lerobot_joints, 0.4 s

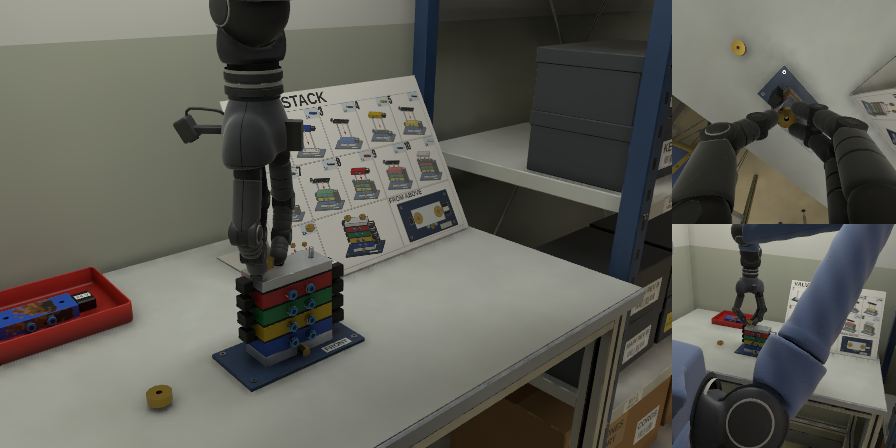R joints 145 27 -122 115 -67 42 -130, 640 -106 142, 0 0 -100, 54 -84 0, 13, tips 0 -18 176, 15 18 177, -15 17 177. Torso joints 412. Base. Camera 152 330 427, 61 -71 -36, -76 -65 0
{"j1.pos": 145.3, "j2.pos": 27.0, "j3.pos": -122.5, "j4.pos": 114.7, "j5.pos": -66.5, "j6.pos": 41.6, "j7.pos": -130.2, "grip.pos": 9, "thumb_x.pos": 0.0, "thumb_y.pos": -18.3, "thumb_z.pos": 176.0, "index_x.pos": 15.2, "index_y.pos": 17.8, "index_z.pos": 177.3, "middle_x.pos": -15.2, "middle_y.pos": 17.2, "middle_z.pos": 177.3, "t1.pos": 412.2, "forward.pos": 0.0, "left.pos": 0.0, "turn_left.pos": 0.0}

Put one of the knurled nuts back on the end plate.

{"j1.pos": 142.3, "j2.pos": 28.1, "j3.pos": -118.7, "j4.pos": 114.0, "j5.pos": -70.6, "j6.pos": 40.1, "j7.pos": -84.1, "grip.pos": 0, "thumb_x.pos": 0.0, "thumb_y.pos": 0.3, "thumb_z.pos": 167.9, "index_x.pos": 15.2, "index_y.pos": 1.7, "index_z.pos": 171.0, "middle_x.pos": -15.2, "middle_y.pos": 2.8, "middle_z.pos": 171.5, "t1.pos": 412.8, "forward.pos": 0.0, "left.pos": -0.1, "turn_left.pos": 0.0}
